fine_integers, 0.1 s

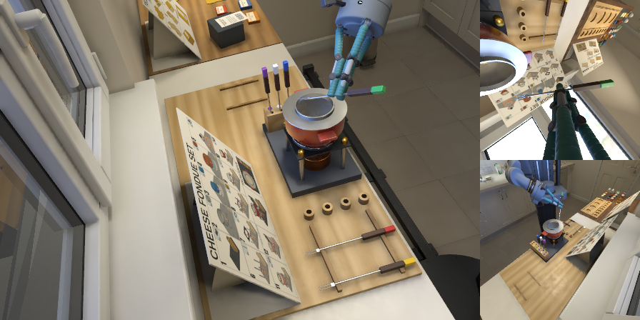R 462 -53 1129, 27 76 -59, -94 34 1, 8. Base. Camera 487 617 1662, 20 -65 -73, -98 -16 -13
46226,-5301,112887,-13038,18782,6781,754,0,0,0

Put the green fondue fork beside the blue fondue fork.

46910,-8224,114087,-11140,19132,7464,0,5,-17,0
